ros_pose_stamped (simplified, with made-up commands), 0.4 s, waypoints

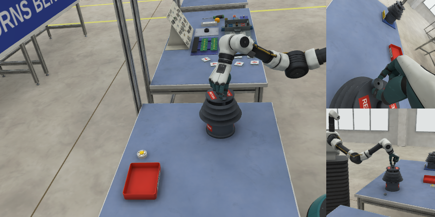R 563 -470 225, 0 0 -100, 87 50 -1, 11, tips 16 28 125, 15 64 126, 7 45 62, -10 42 56, -22 41 51. Base. Camera 1222 418 923, -32 -77 -56, -88 46 -12
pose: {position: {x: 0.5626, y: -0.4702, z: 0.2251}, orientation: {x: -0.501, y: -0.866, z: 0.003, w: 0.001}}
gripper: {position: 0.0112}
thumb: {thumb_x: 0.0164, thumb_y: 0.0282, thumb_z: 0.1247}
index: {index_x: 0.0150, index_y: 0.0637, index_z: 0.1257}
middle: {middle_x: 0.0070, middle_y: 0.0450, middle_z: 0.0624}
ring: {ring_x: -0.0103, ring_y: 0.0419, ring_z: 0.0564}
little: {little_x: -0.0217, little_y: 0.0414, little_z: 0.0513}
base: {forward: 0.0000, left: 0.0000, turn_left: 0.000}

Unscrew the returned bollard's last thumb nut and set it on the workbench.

pose: {position: {x: 0.5631, y: -0.4698, z: 0.2248}, orientation: {x: -0.362, y: -0.932, z: 0.001, w: 0.002}}
gripper: {position: 0.0000}
thumb: {thumb_x: 0.0160, thumb_y: 0.0431, thumb_z: 0.1205}
index: {index_x: 0.0174, index_y: 0.0487, index_z: 0.1209}
middle: {middle_x: 0.0069, middle_y: 0.0450, middle_z: 0.0624}
ring: {ring_x: -0.0102, ring_y: 0.0435, ring_z: 0.0556}
little: {little_x: -0.0213, little_y: 0.0413, little_z: 0.0512}
